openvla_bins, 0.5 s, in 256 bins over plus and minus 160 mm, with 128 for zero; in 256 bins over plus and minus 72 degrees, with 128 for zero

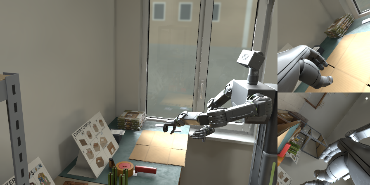R 373 305 1867, -97 6 -25, 25 4 -97, 28, tips 13 19 105, 18 59 105, 3 59 105, -10 60 102, -23 62 92. L 209 269 1860, -18 87 46, 73 44 -53, 24, tips 13 -21 105, 18 -57 105, 3 -58 106, -10 -58 102, -23 -60 92. Base. Camera 1714, 2 -96 -26

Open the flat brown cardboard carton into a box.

134 152 152 80 147 97 89 128 128 128 128 128 128 128 128 128 128 128 128 128 128 128 122 143 173 128 129 132 76 128 128 128 128 128 128 128 128 128 128 128 128 128 128 128 128 128 128
